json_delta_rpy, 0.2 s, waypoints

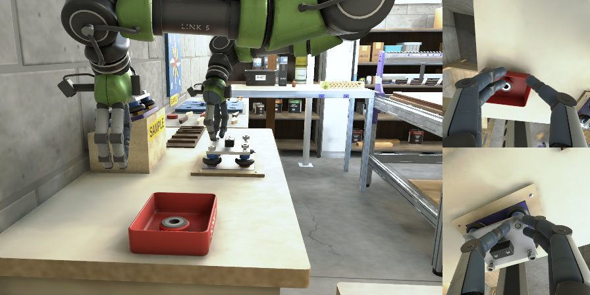R 581 -90 74, 0 0 -100, 0 -100 0, 19, tips 0 -19 145, 12 18 146, -12 18 146. L 562 366 125, 0 0 -100, 38 -93 0, 32, tips 0 25 145, 12 -25 146, -12 -25 147. Base. Camera 176 871 291, 36 -90 -24, -93 -37 0

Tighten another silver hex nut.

{"right": {"position": {"x": -1.5, "y": -0.4, "z": 1.1}, "rotation": {"roll": 0.5, "pitch": 0.1, "yaw": 34.0}, "grip": 0.16, "thumb": {"thumb_x": 0.0, "thumb_y": -0.3, "thumb_z": 0.3}, "index": {"index_x": 0.0, "index_y": 0.5, "index_z": 0.0}, "middle": {"middle_x": 0.0, "middle_y": 0.3, "middle_z": 0.0}}, "left": {"position": {"x": -0.5, "y": 0.2, "z": 0.1}, "thumb": {"thumb_x": 0.0, "thumb_y": 0.1, "thumb_z": 0.0}, "index": {"index_x": 0.0, "index_y": -0.4, "index_z": -0.1}, "middle": {"middle_x": 0.0, "middle_y": 0.2, "middle_z": 0.0}}, "base": {"forward": 0.2, "left": -0.2, "turn_left": 0.0}}
